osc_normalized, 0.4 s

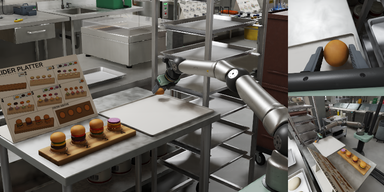R 880 -245 51, 69 -10 -72, -14 -99 0, 52. Camera -555 1243 725, 68 -66 -32, -69 -72 0

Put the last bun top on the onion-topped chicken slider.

[-0.166, 0.433, 0.066, 0.000, 0.000, 0.000, 0.07]
